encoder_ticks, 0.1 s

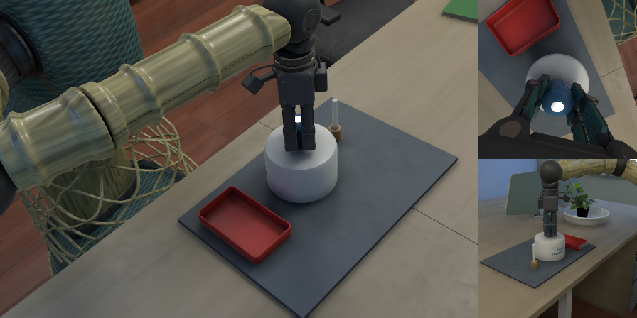R joints 109 31 84 108 106 88 -137, 661 0 128, 0 0 -100, -55 83 0, 41. Torso joints 416. Camera 1057 -590 774, -49 52 -70, 80 58 -12
3287,2400,3003,3279,3259,3054,485,41,416

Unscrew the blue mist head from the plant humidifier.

3281,2401,3010,3281,3255,3059,386,53,416
